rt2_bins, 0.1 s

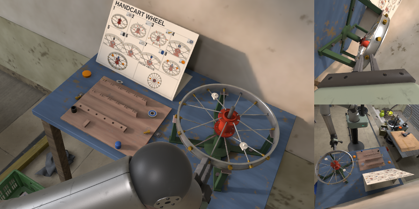R 551 -294 128, 100 3 0, -1 56 83, 19. Camera 37 -334 916, 61 26 -75, 48 -87 9

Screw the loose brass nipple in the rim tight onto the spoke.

0 128 128 128 128 128 128 232
